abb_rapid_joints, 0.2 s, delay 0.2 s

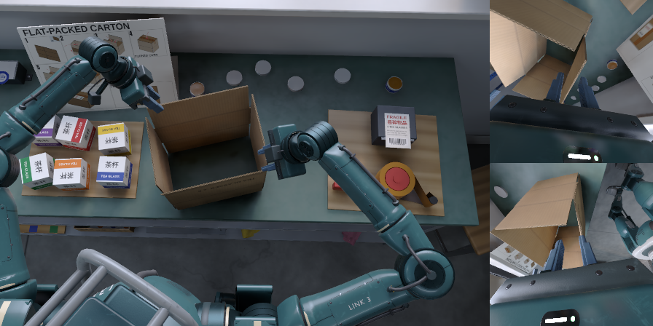R joints 123 68 -115 111 120 -70 -68, 427 -238 341, 10 44 -89, -95 -23 -22, 30. L joints 106 15 -106 56 129 -78 -32, 576 35 335, -6 -39 -92, 92 33 -20, 30. Torso joints 491. Base. Camera 124 -194 1265, 30 0 -95, 2 -100 0
T_ROB_R: MoveAbsJ [123.5,67.8,-115.0,110.9,120.0,-70.5,-68.1], vmax, fine, tool0;
T_ROB_R: g_MoveTo 29.7;
T_ROB_L: MoveAbsJ [105.9,14.9,-105.9,56.3,129.5,-77.8,-31.6], vmax, fine, tool0;
T_ROB_L: g_MoveTo 29.8;
Set_torso [491.4];
Set_base [0.0,0.0,0.0];

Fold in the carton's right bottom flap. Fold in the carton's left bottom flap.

T_ROB_R: MoveAbsJ [122.9,63.7,-115.1,102.1,125.8,-71.4,-73.9], vmax, fine, tool0;
T_ROB_L: MoveAbsJ [112.3,17.6,-110.5,67.6,127.5,-70.6,-9.2], vmax, fine, tool0;
Set_base [-0.2,-0.2,0.0];
